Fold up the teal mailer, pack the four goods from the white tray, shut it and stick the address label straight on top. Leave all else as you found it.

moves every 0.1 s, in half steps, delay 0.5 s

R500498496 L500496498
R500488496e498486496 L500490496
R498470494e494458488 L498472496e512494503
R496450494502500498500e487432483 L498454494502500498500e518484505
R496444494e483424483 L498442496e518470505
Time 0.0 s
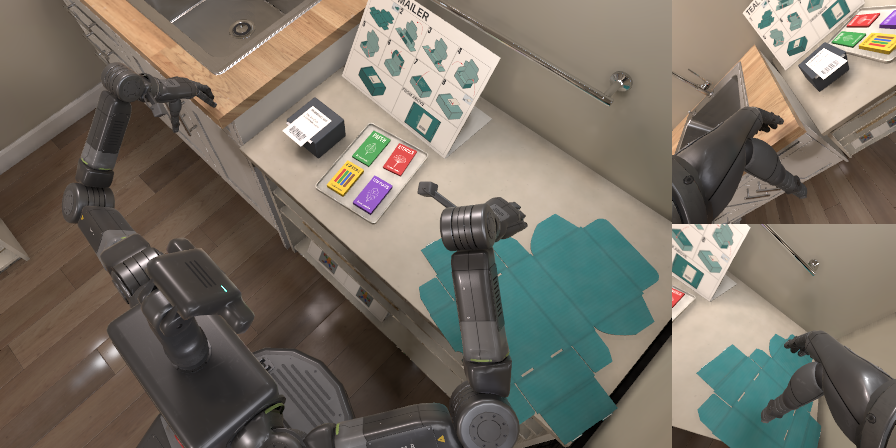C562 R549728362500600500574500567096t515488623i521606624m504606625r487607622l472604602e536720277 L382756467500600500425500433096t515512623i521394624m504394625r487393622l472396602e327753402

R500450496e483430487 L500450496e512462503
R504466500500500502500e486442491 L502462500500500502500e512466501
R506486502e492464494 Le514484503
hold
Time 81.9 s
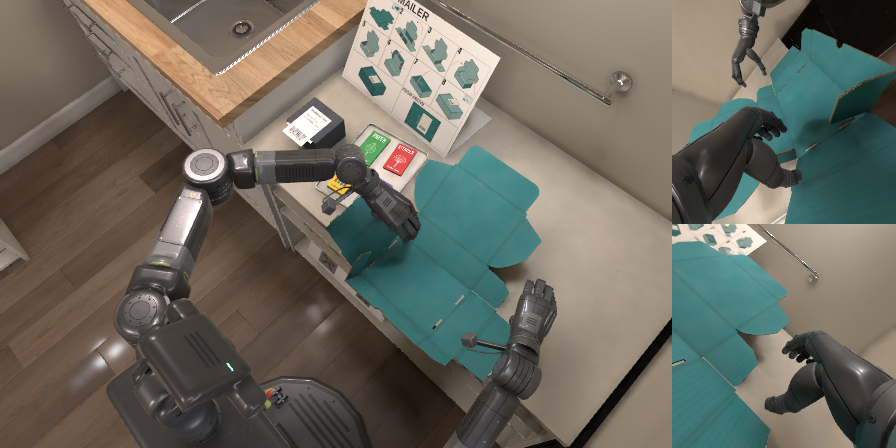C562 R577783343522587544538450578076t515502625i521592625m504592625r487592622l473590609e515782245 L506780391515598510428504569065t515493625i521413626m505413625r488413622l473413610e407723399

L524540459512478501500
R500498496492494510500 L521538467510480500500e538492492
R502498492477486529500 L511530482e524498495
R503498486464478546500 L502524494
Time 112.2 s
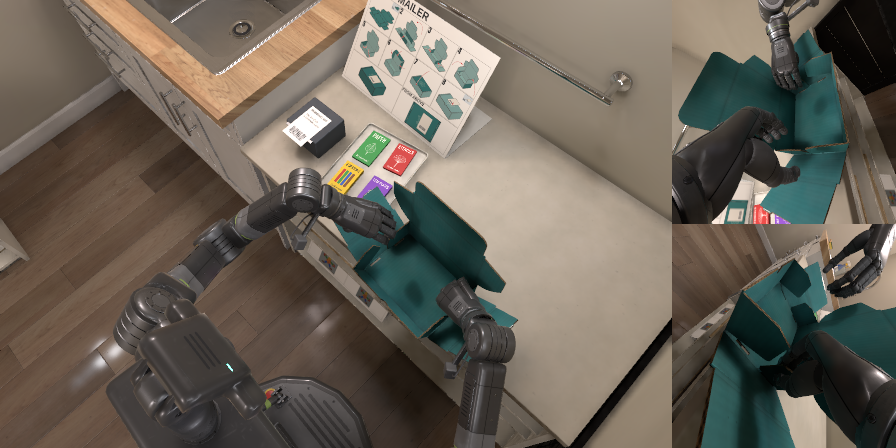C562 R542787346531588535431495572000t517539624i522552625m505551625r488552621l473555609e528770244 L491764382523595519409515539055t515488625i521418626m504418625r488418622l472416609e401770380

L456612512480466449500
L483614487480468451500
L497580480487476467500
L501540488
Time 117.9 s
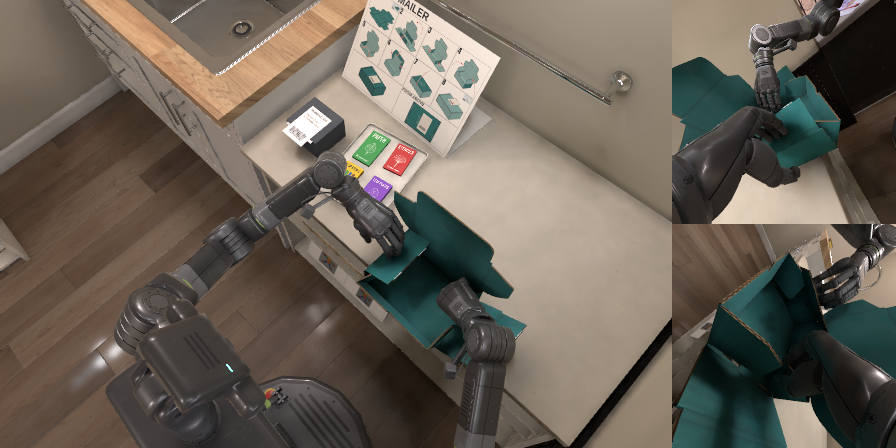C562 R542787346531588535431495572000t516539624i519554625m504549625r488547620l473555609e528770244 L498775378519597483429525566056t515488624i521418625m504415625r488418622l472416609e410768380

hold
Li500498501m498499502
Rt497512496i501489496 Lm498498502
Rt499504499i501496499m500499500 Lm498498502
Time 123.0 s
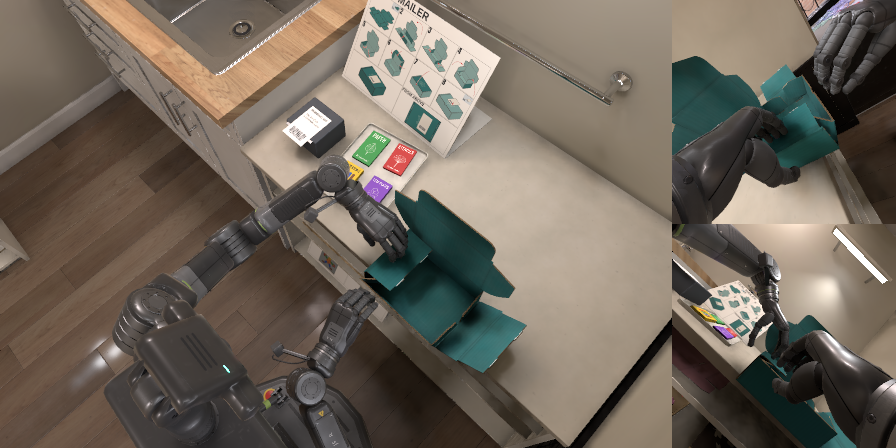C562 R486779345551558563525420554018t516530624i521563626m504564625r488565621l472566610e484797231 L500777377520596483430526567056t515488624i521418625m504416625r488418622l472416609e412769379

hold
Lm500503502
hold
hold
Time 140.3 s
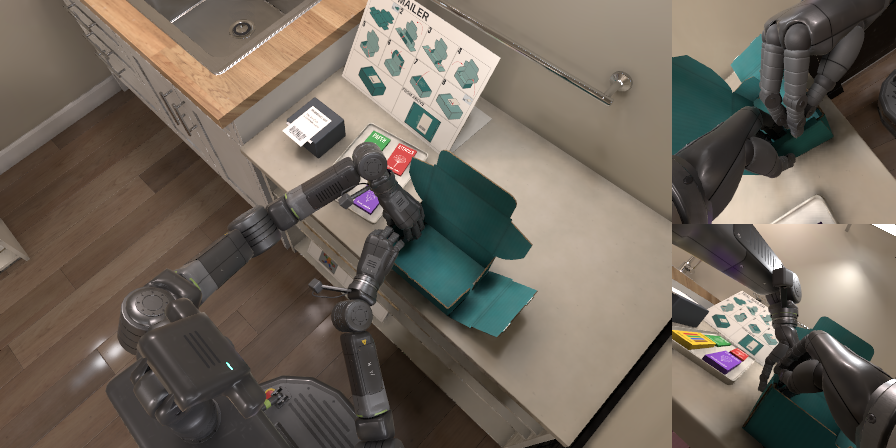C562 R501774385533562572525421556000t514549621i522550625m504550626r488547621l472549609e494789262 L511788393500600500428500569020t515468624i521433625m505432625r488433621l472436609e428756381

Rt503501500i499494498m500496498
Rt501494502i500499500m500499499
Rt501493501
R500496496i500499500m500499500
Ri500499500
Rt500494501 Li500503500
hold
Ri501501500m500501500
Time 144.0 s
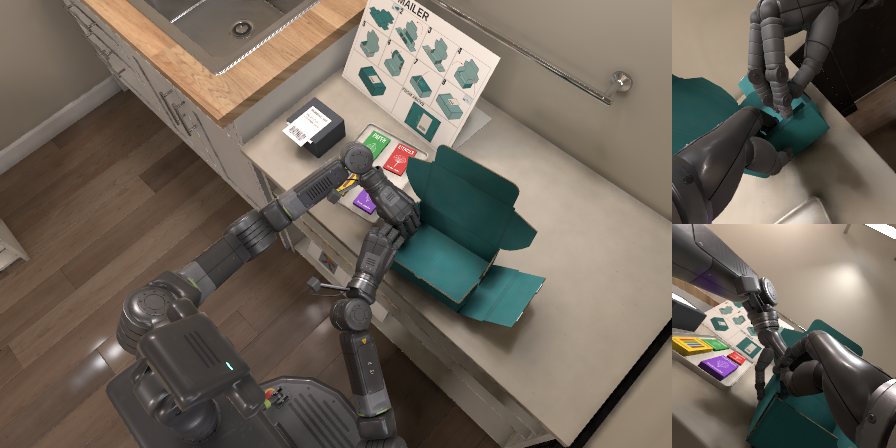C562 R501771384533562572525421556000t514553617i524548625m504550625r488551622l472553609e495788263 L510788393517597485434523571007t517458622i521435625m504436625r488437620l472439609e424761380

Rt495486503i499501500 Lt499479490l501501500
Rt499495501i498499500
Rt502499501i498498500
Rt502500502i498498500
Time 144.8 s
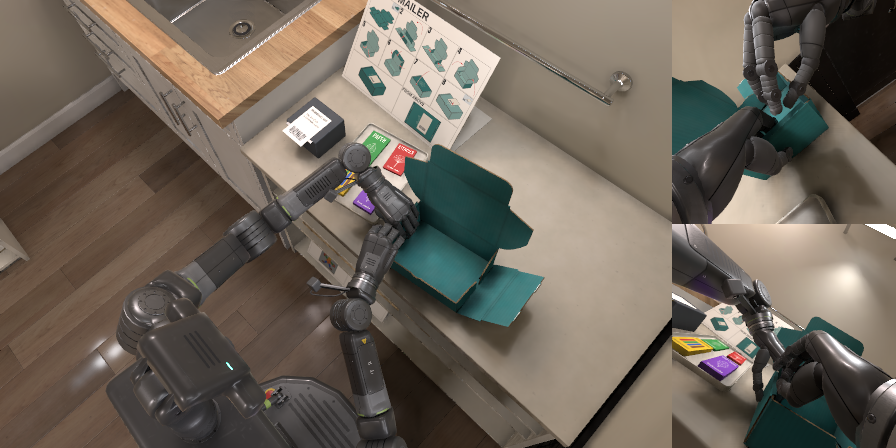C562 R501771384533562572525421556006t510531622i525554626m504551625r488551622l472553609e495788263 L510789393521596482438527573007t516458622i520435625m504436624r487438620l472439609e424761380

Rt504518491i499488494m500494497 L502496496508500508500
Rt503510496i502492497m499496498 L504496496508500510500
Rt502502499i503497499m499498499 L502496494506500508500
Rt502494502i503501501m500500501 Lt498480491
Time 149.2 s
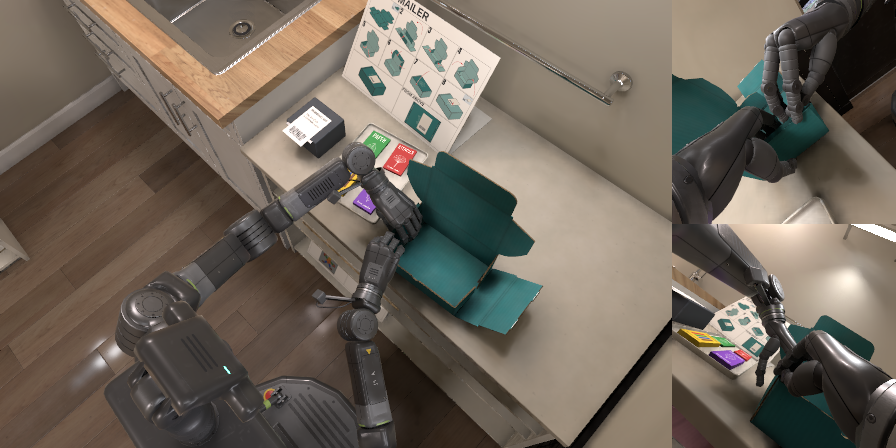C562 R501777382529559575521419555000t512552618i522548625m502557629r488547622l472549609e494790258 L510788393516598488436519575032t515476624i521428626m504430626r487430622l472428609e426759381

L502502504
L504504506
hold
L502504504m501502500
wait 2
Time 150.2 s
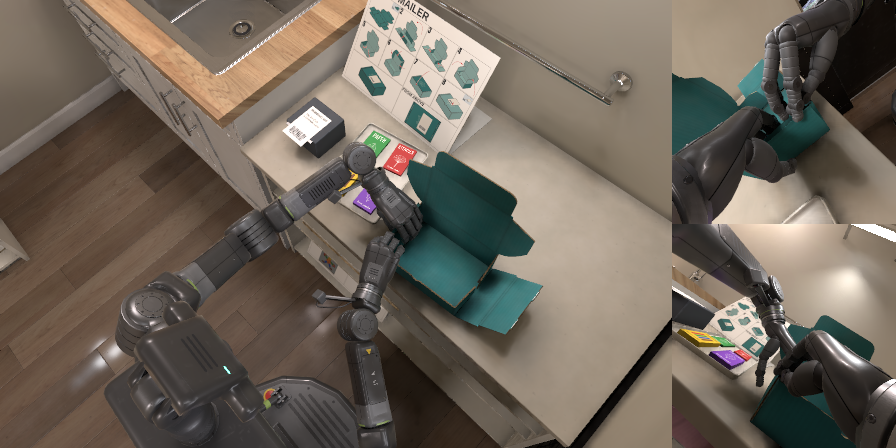C562 R501777382529559575521419555000t512552618i522548625m502557629r488547622l472549609e494790258 L510789393516598488436519575031t515476624i520429625m504431625r487430622l472428609e426759380

R506474504t502463507i500531502m500523499r499530501l499528501e525484515 Lm499500500
R504458502t503461506i500528501m501522498r500522500l502526499e527482517
R500454498t502462503i499518498m502514497r502510499
R502450494498502502500t501467500m501511498r501509499l502508498 Li499500500
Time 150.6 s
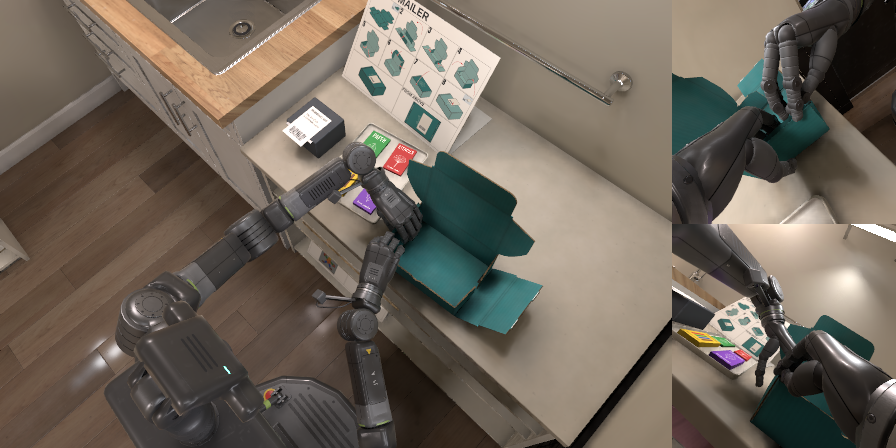C562 R501778382529559575521420555000t512552618i522548625m502557629r488547622l472549609e494790258 L510789393516598488436519575031t515476624i521429625m505431625r487430622l472428609e426759380

R523450471485512515500t500474498m501508499r501506499l501503499
R550452444469524531500t500484498m500502500r500504499 Lm501501500
R569460423458532542500t499501501m500499501e549460524
R575470419454532542500t499512502e573442523 Lm501500500
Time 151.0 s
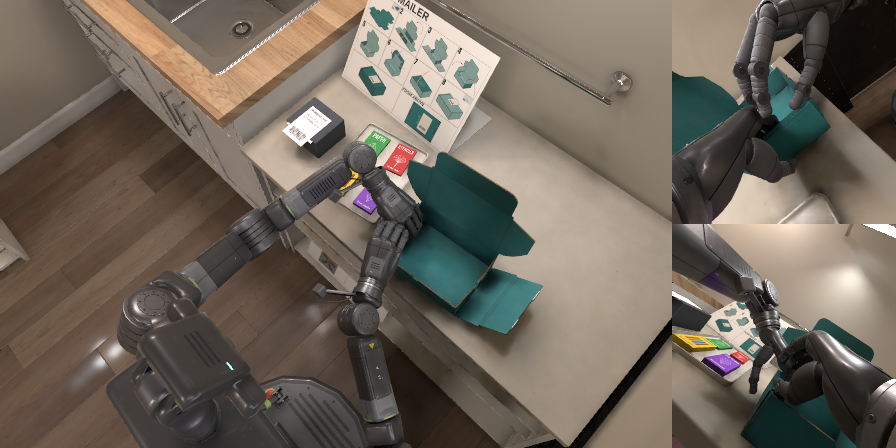C562 R502772383529561574523421557034t516527623i522576627m503575626r487576623l471580610e498788260 L511789394516598488436519574031t515476624i522429625m503431625r487430622l472428609e426759381

R556480440467522529500t499514502m500499500e567446515
R529488469483512515500
Rt500504500
Lm499500500
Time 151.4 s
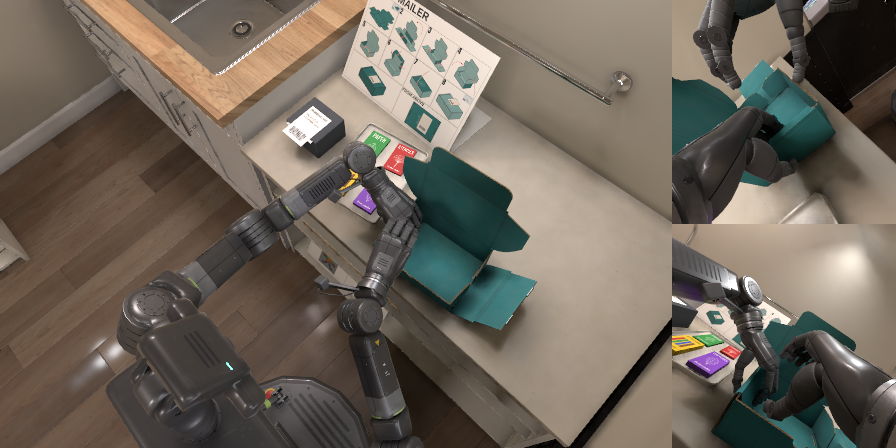C562 R509763374526576559542436564070t516498623i521582625m504583625r488582622l473584609e505783264 L510789394516598488436519574032t515476624i521428625m504431625r487430622l472428609e426759381

Lt500494499i500502500m499501500r500504500l500504500
R504506502496490498500t500503500i500495500m500496500r500496500l500495500e524488491 Lt500490498i500505499m500502499
R518526507484464493500t500505500m500495500r500495500e565458471 Lt500489498i500506499m500503499
R535544513472440489500e586438460 Lt500494498i500505499
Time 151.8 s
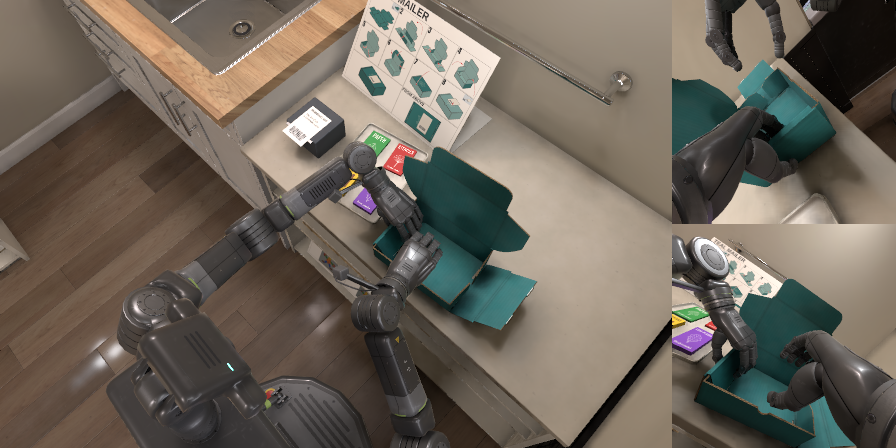C562 R516761366520587545557453567056t515511625i521582625m504582625r488582621l473584609e514776266 L511789394516598488436519574032t515477625i521428625m505431625r487430622l472428609e426759381

R543552514465430487500t500507500i500497500 Lt500497500i500503500m500502500r500502500l500502500
R541552514463426488500t499500500i499500500 Lt501500500i500502500
R539550516463426488500t499500500 Li500501500m500500501
R539550516465426487500i500501500 Lr500501500l500501500
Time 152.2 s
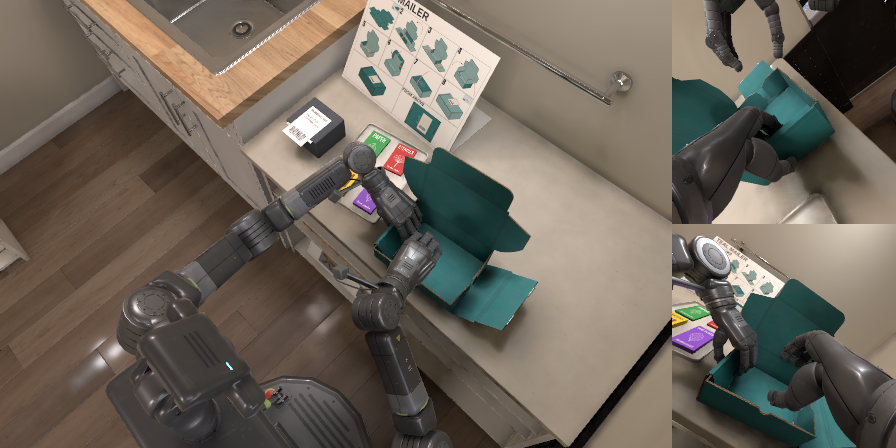C562 R516762367519588543554454571051t515513625i521579625m504580625r488580621l473581609e514775266 L510789394516598488436519574027t515472624i521430625m504431625r487434622l472432609e426759381

R539552518465428487500 Lt500499500
R539552518465428487500 L500498498502498502500t500500501r500501500
R537550518465428487500 L500500498504492506500
R529546515472436489500 L502502498506486510500
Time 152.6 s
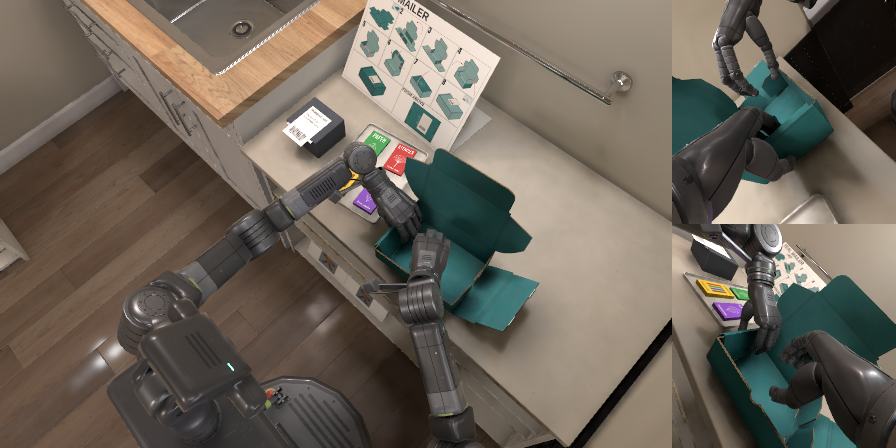C562 R523773369510596528512471595044t515518625i521576625m504577625r488578621l473579609e529763261 L511789394516598488436519574025t515472624i521431625m504433625r487436622l472434609e426759381

R516542509484460495500 L502504498507484514500
R506540502 L504504498507482514500
R502538496 L504504498507482514500t500498499i500501500m500502500l500502500
R500532496500500498500 L504504496506484512500
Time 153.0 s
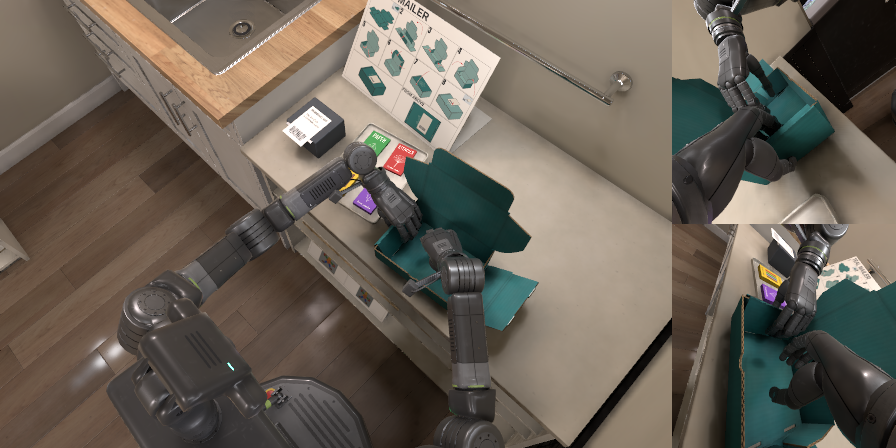C562 R531783372510599508465495593045t515517625i521577625m504577625r488578621l473579609e533751268 L511789394515598489435518574027t516473625i521431625m504432625r487436622l472434609e426759381

R500522498 L502502498504490508500
R502520496 Lt500498500
Ri500503501
hold
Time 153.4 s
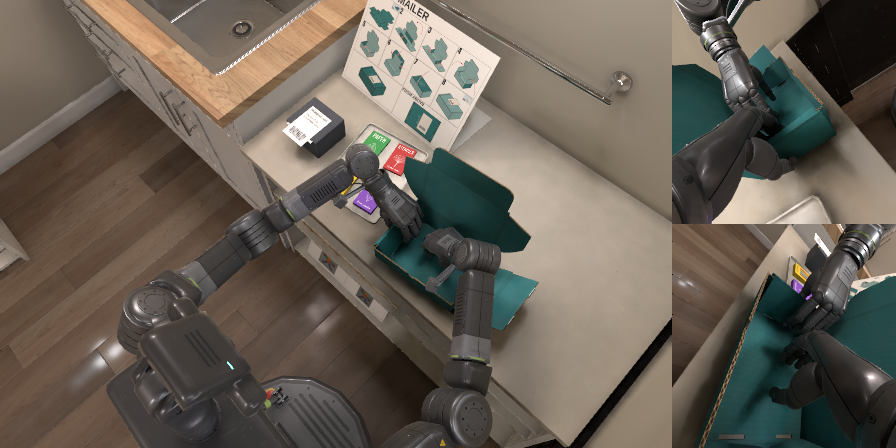C562 R534792374511599501444506582045t515517625i521577625m504577625r488578621l473579609e528747280 L511790394507600495425508566026t516473625i521432625m504433626r487435622l472435609e425760380

Ri500504501
Ri500505501 L498500500t501487497i500506499m500503499r500503499
Lt503473490i500513496m500507497r501504499
Ri500506502 L496498502t505462483i500519494m500510496r501506498
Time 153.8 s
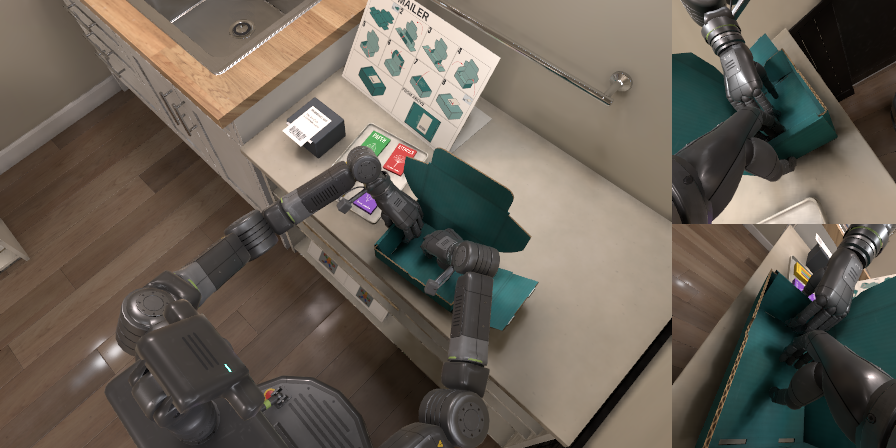C562 R534793374511599502443505582044t515517625i521574625m504577625r488578621l473579609e528747280 L511791394504600497422504563025t515473625i521432625m504434626r487435622l472436609e426760380

L498496500t505465483i500515494m501509496r501506498
Ri500508502 L500492498t504468485i499515495m501509497r500506498l501502500
L500490496i499515494m501509497r500506498l501503500
Ri501510501 L500490498t504470485i499515494m500509497
L500490498t504469484i499516493m500510496l500503500
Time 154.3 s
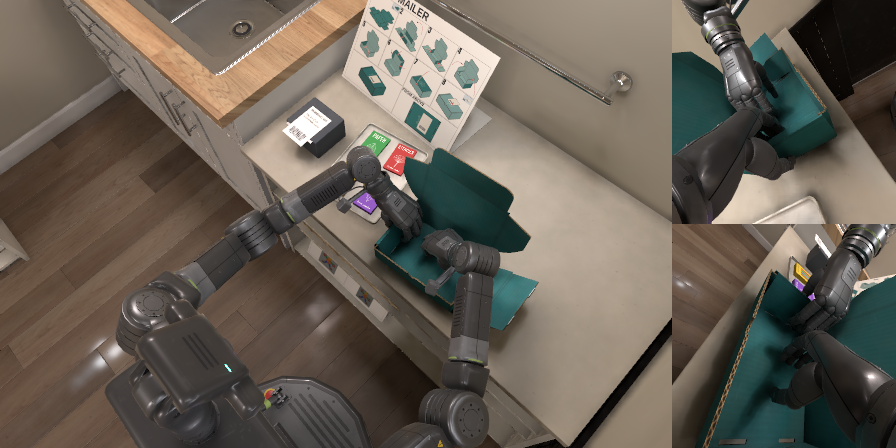C562 R534793374511599502443504582044t515517625i521574624m504577625r488578621l473579609e528747280 L511791394503600497422504563017t515469624i521438624m504436625r487436622l472436609e425760380

Ri500510501 L500488498r501506498l500502500
Ri500510501 L500486498i499516493
Ri500510501 L500484498l501503499
Ri500511501 L502482498
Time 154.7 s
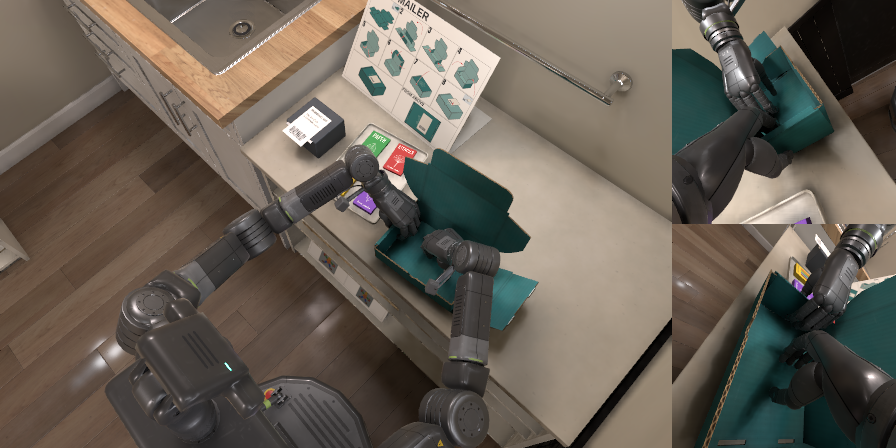C562 R534792374511599502443504582043t515517625i521574625m504577625r488578621l473579609e528747280 L509791395503600497422504563006t515462622i521441624m505440624r488439621l473438609e425760381

L502480498
L502480498
Ri499511501 L502482498
hold
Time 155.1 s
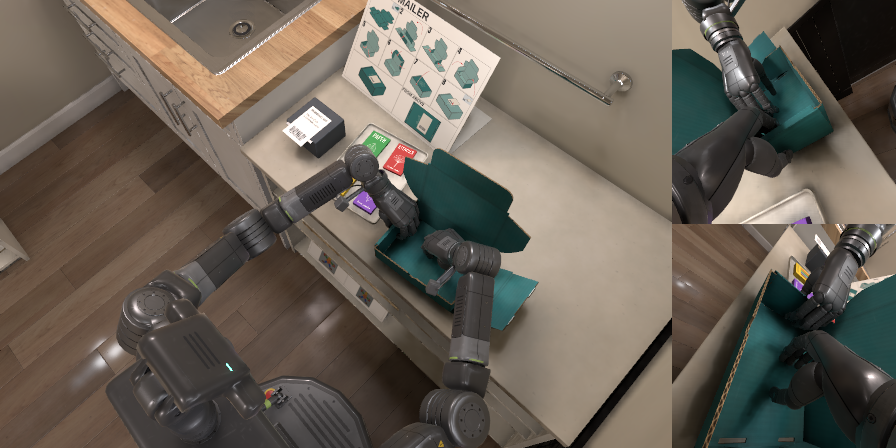C562 R534792374511599502443504582044t515517625i521575625m504577625r488578621l473579609e528747280 L509791395503600497423504563005t515461622i520442623m504441624r488440621l472439609e424760381

Ri499512501
hold
hold
Ri500513501 L502492498504500504500
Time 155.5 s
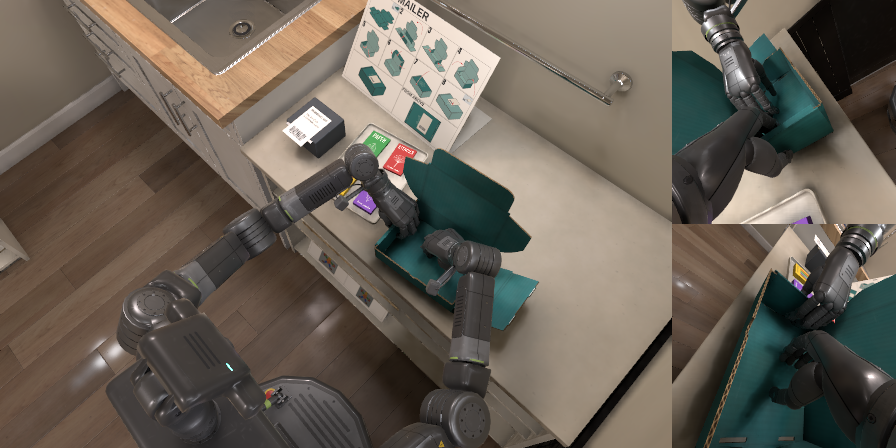C562 R534792374511599503443504582044t515517625i521575625m504577625r488578621l473579609e528747280 L509790395503600497423504563005t515461622i520442624m504441624r488440621l473440609e424760381

L502496498508500510500
L502500496513500513500
Ri500513501 L504502496513498513500t505468484i500517493m500510496
Ri500513501 L504502494513498513500
L504502494511498514500
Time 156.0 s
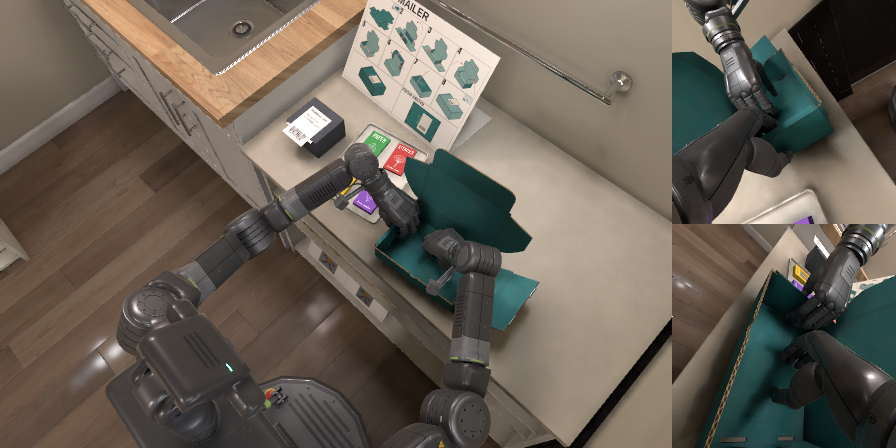C562 R534792374510599503443504582044t515517625i521575625m504577625r488578621l473579609e528747280 L509790395503600497423504563005t515461622i520442623m504441624r488440621l473440609e425759381

hold
L500502496502500506500
Lt505466482i498514494r500503499
hold
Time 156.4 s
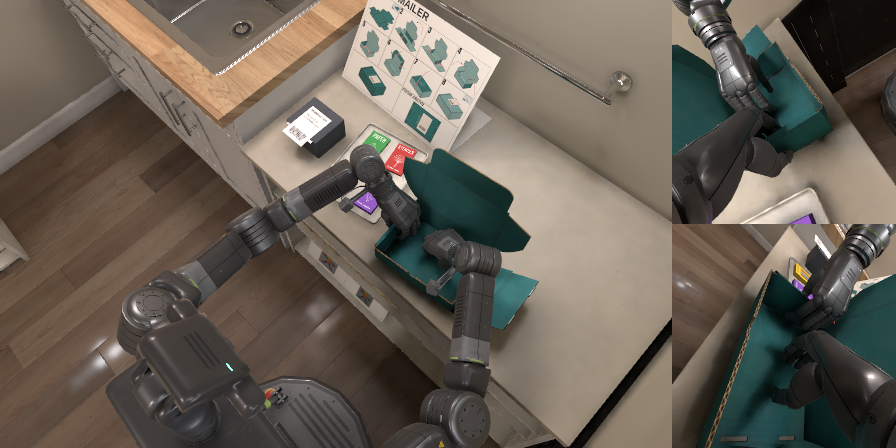C562 R534792374511599502443504582045t515517625i521576625m504577625r488578621l473579609e528747280 L509791395496600504423494563004t515462623i521443623m504442624r488441621l473441609e427758381

hold
R500502496t500505500i500498501m500495500r500495500l500494500
R496482496498504498500i500496500
R480458493512516501500t500505500i500494500m500495500r500495500l500495500
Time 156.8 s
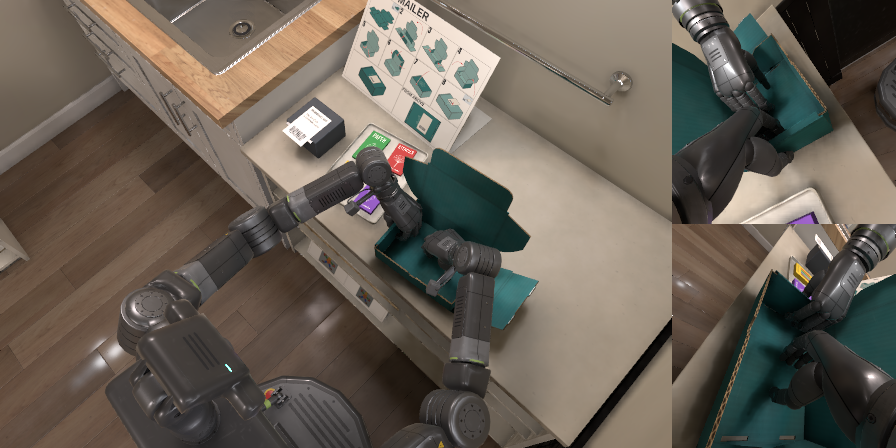C562 R534792374511599502443504582045t515517625i521577625m504577625r488578621l473579609e528747280 L510791395490599508423487562004t515463623i522444623m504443624r488442620l473442608e429756381

R461436488530530505500t500505500i500492499m500495500r500495500l500495500 L496502498
R445428478544540508500t500505500i500493500m500495500r500495500l500495500
R435422479553546512500t500505500i500494500m500495500r500495500l500495500
R425420483557548514500t500505500i500495500m500495500r500495500l500495500
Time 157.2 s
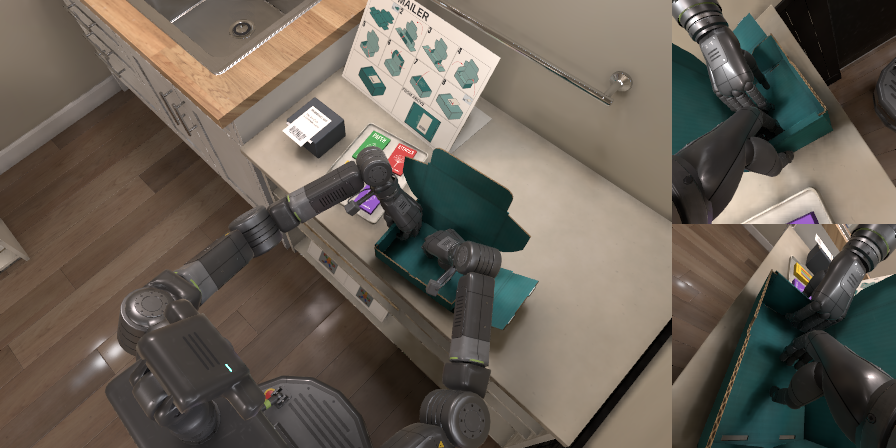C562 R534792374511599501444505582039t515521625i521575626m504573625r488574622l473575609e528747280 L510791395490599508423487563004t515462623i520443624m504443624r488442620l473442608e429756381

R418422491559550514500t500505500i500494500m500495500r500495500l500495500 Lt505467483i500516493
R412434506561550513500t500505500i500494500m500495500r500495500l500495500
R411454524561548513500t500505500i500494500m500495500r500495500l500495500
R420478539557546514500t500505500i500494500m500495500r500495500l500495500
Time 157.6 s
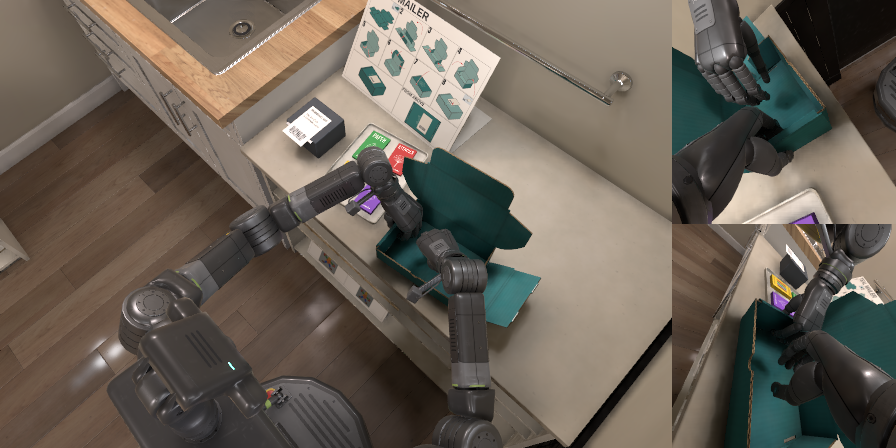C562 R525779372510597524465481592026t515526625i521566626m504567625r488568621l473569609e533755264 L510791395490599508423487563004t515462623i520443624m504443624r488442620l473442608e429756381

R438508549551544512500t500505500i500494500m500495500r500495500l500495500e313618528
R456530554546542510500t500506500i500493500m500495500r500495500l500495500e307592524
R470538545536534506500t500506500m500495500r500495500l500495500e339560517
R481524525522518501500t500506500m500495500r500495500l500495500e410526510
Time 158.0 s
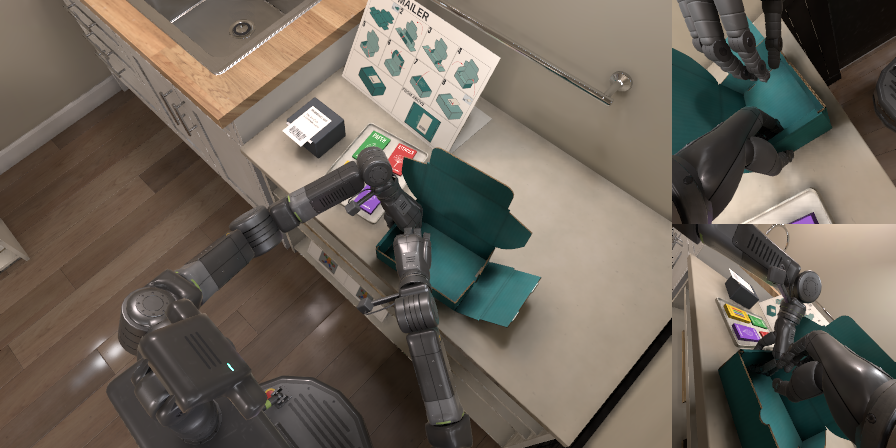C562 R512767373514585551493449586014t515532625i521560626m504562625r488562622l472563609e528767257 L510791395489599508423487563004t516462623i522443624m504443624r488443620l473442608e429756381

R494510508t500506498i500496498m500498499r500496500l500497500
Rt502517493i499490496m500495498
Rt503523490i499487494m500495497
Rt502513495i500491497m500497499
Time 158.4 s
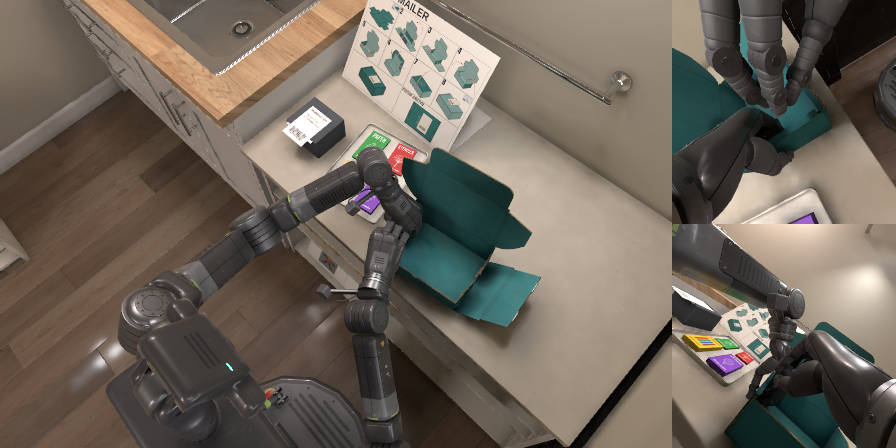C562 R501769384526564572521423561000t515539625i521552626m504555626r488555622l472556609e490790263 L510791395490599508423487563004t516462623i522443624m504443624r488443620l473442608e429756381

Rt501503499i500496498m500501500
Rt501501499i500497499
R498500498t501501499
Rm500499500
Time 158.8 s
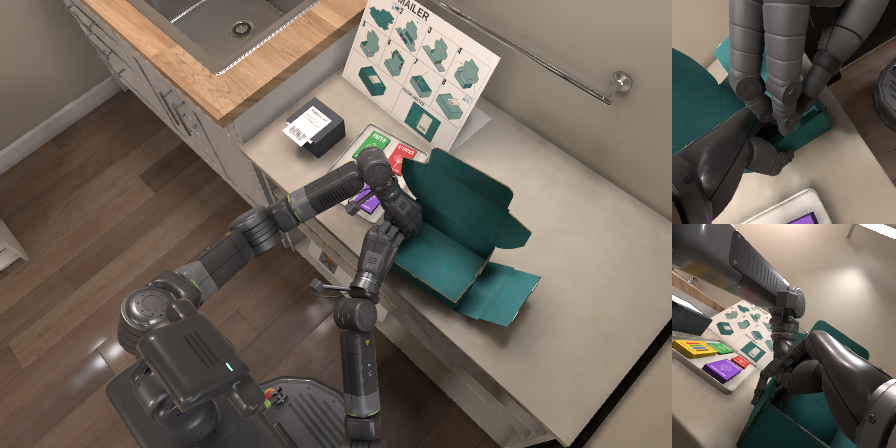C562 R500770385528561574522421557000t514544624i521551626m504551625r487551622l472553609e486791263 L510791395489599508423487563004t516462623i522443624m504443624r488443620l473442608e429756381

hold
hold
R500512498e508500496
R500526498e514500489 Lt503468483r500502500
R502538498e519500487
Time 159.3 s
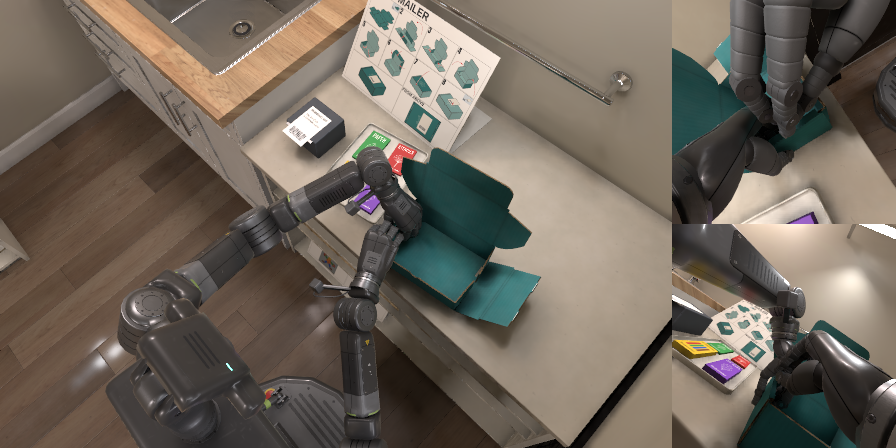C562 R500771385528561574522421557000t514542623i522552626m504552625r488551622l472553609e485791263 L510791395490599508423487563004t516462623i522443624m504443624r488443620l473442608e429756381

R500536498e515500487
R500538498e505502488
R502542498t502513495i498489496m500496498
R504540498t504524487i497480491m501491495 Li498517493r500503499
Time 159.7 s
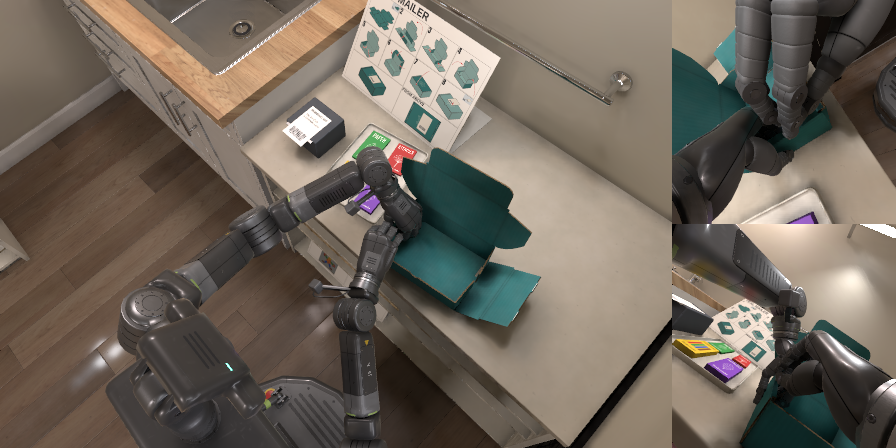C562 R500772385528561574522421557000t514542624i522551626m504551625r488551622l472553609e485791263 L510791395490599508423487563004t516462623i522443624m504443624r488443620l473442608e429756381

Rt504521488i497478490m501490495r500496500l500496500
Rt504514493i498481492m501490496
R506532502t503508496i498485494m501491497
Rt504503499i500487495m501492498
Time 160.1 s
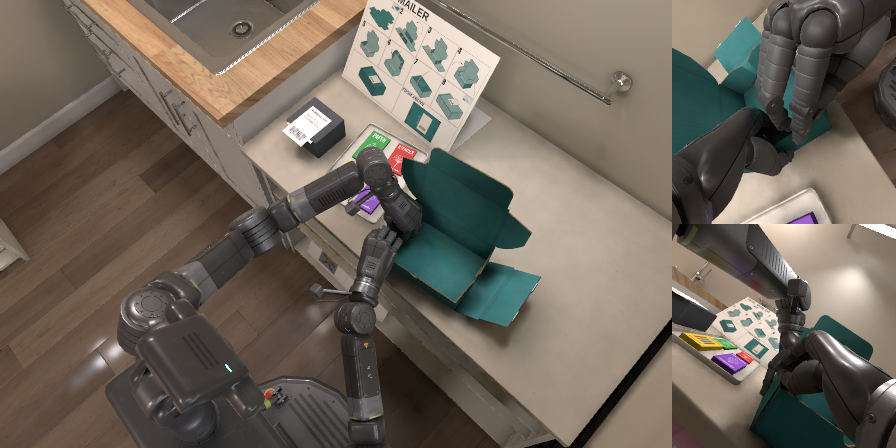C562 R499777385528560575521420556000t514549621i522554627m504554626r488551622l472553609e488791261 L510791395490599508423487563004t516462623i522443624m504443624r488443621l473442608e429756381

Rt504498502i502489497m501493499 Lt502474488i497513494m501506498l499499501
Lt500482493i497509496m501504499r500501500
Lt500487495i498506497m501502499
Rt503497501m501493498 Lt500490497i500504499m500502500l500501500
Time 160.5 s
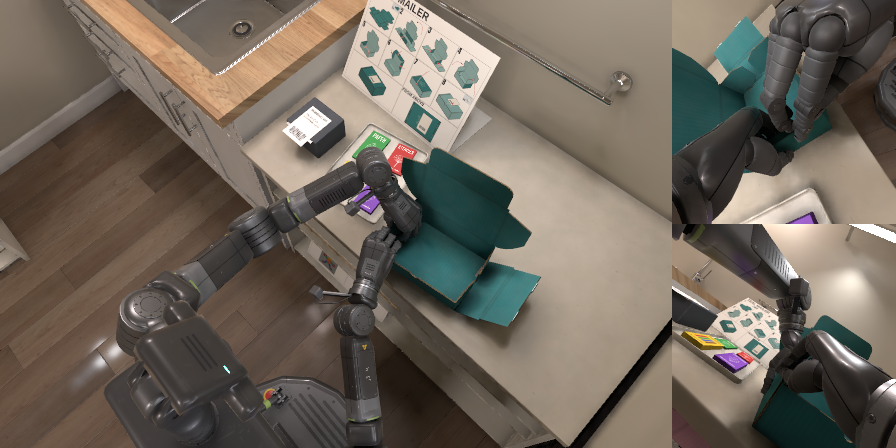C562 R499778385529559575521419555000t511552620i518554626m503557626r487548622l472549609e487792260 L510791395490599508423487562004t516462623i523443624m504443624r488443621l473442608e429756381

Lt500493498i501503499m500501500r500501500
Lt500494498i501503499
Lt501495498i500502499
Lt501496499
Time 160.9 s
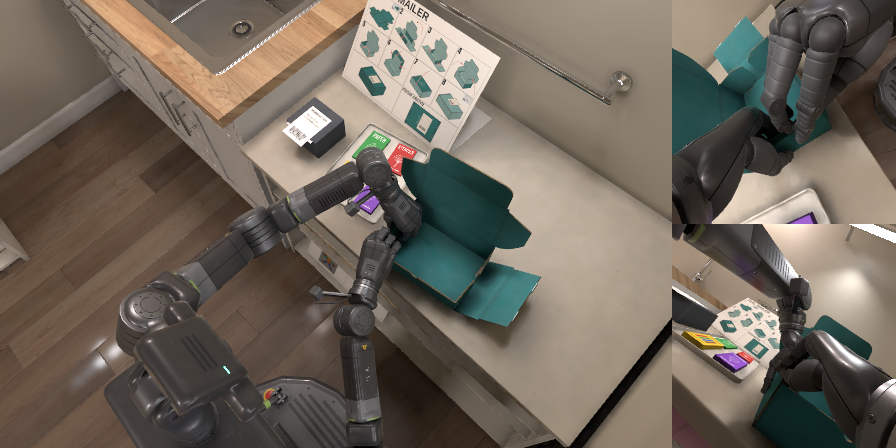C562 R499778385529559575520419555000t512552621i522554627m504557627r488547622l472549609e487792260 L509791395490599508423487563005t515462623i520443624m504442624r487442621l472441609e429756381

Lt501496499i500501500m500501500
Lt501497499
Lt501496499r500500501
hold
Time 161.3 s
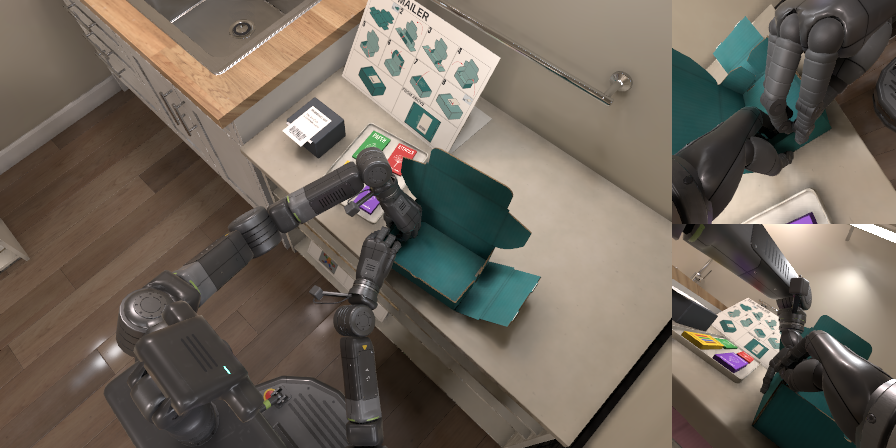C562 R499778385529559575521419555000t513552621i522554627m504557627r488547622l472549609e487792260 L509791395489599508423486563006t514463624i521442624m504442625r487442621l472442609e429756381

Lt501498500r500500499
Lt500499500i500501500m500501500r500501499
Lt500501500i500499500m500499500r500500499l500499500
Lt500502500i500498500m500498500r500498500l500498500
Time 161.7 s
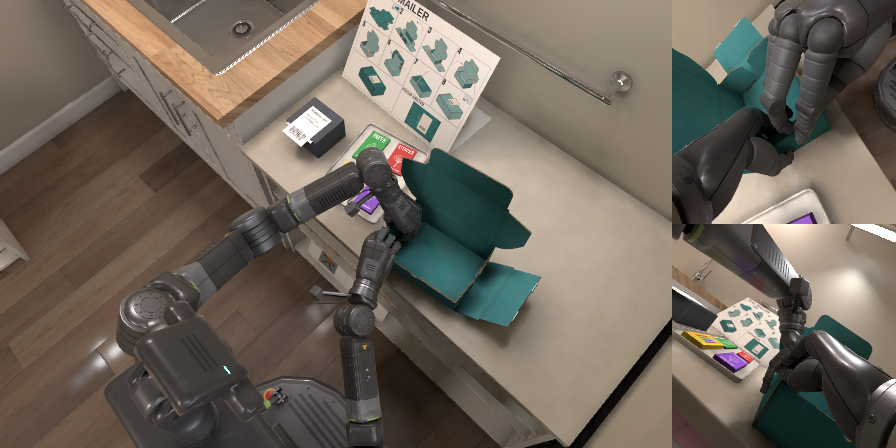C562 R499778385529559575521419556000t513552621i522554627m504557627r488547622l472549609e487792260 L509791395489599508423486563007t515464624i521442624m504442625r487442621l472442609e429756381

Lt500502500i500497500m500497500r500497500l500497500
Lt500503500i500497500m500497500r500497500l500497500
Lt500507500i500493500m500493500r500492500l500492500
Lt501507500i500494501l500491500
Ll500493500
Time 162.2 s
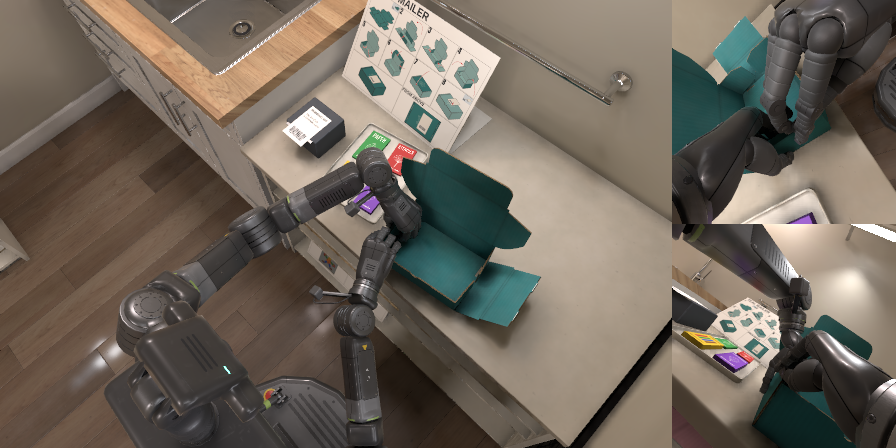C562 R499778385529559575521419556000t513552621i522554627m504557627r488547622l472549609e487792260 L509791395489599508423486563008t514464624i521441625m504441625r487442621l472442609e429756381

Lt500503500
hold
Lt500501500
hold
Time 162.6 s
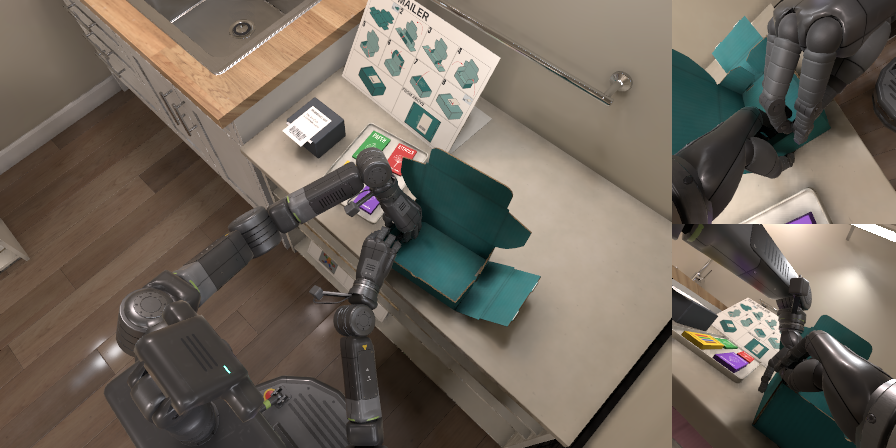C562 R499778385529559575521419556000t513552621i522554627m504557627r488547622l472549609e487792260 L509792395489599508423486563017t514468624i521437624m504436625r487437621l472437609e429756381

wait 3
R506510502t503495502i499492497m500495498r500502500l500502500
R506490502t502483504i500505501m500505500r499512502l497510502
R506470502t503472505i500520501m500514500r498530502l498526502
R504454500t503468504i501525499m500520500r499530500l500528500
R500446496t501465501i499519499m500519499r501518498
